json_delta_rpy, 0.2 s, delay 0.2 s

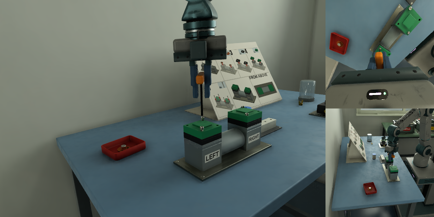R 430 212 166, 0 -1 -100, -75 -66 1, 15. Base. Camera 44 563 275, 82 -51 -26, -55 -83 -6

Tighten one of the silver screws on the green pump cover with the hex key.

{"arm": {"position": {"x": -0.1, "y": 0.3, "z": -0.1}, "rotation": {"roll": 0.5, "pitch": 0.4, "yaw": 24.2}, "grip": 0.00}}
